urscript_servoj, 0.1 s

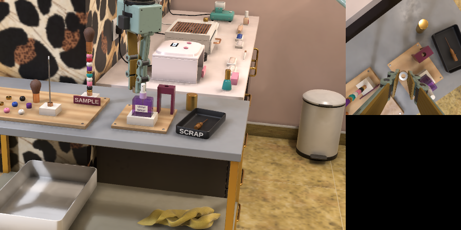R joints 47 61 62 0 56 -94, 715 -747 901, 1 -1 -100, -73 69 -1, 25. Torso joints 160. Camera 340 844 1424, 15 -92 -35, -98 -18 4
servoj([0.8288, 1.0700, 1.0834, -0.0004, 0.9762, -1.6402])
rq_move(219)
set_torso([0.160])

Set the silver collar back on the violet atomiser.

servoj([0.8208, 0.9907, 1.1682, 0.0006, 0.9793, -1.4758])
rq_move(254)
